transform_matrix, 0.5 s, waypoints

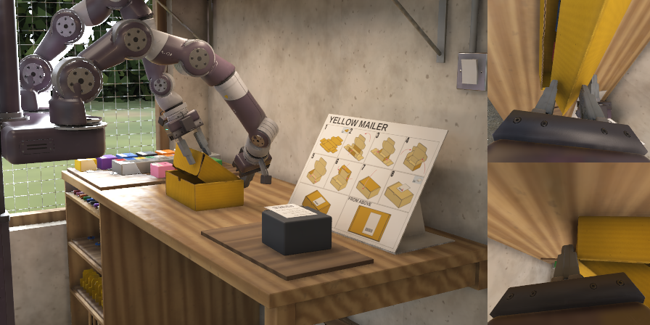R 559 -88 915, 11 68 -72, -98 -4 -19, 0. L 436 -47 994, 38 -23 -90, 92 2 38, 43. Base. Camera -375 -1799 1316, 47 86 -17, 88 -48 0
right matrix: 0.158 -0.981 0.111 0.559 -0.729 -0.040 0.683 -0.088 -0.666 -0.189 -0.722 0.915; gripper: 0.000
left matrix: 0.069 0.924 0.376 0.436 0.972 0.023 -0.233 -0.047 -0.224 0.382 -0.897 0.994; gripper: 0.043
base: 0.000 0.000 0.000

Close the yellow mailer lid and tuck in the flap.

right matrix: 0.156 -0.982 0.109 0.558 -0.728 -0.040 0.684 -0.087 -0.667 -0.187 -0.721 0.913
left matrix: 0.137 0.825 0.548 0.428 0.960 0.025 -0.277 -0.046 -0.242 0.564 -0.789 0.972; gripper: 0.042
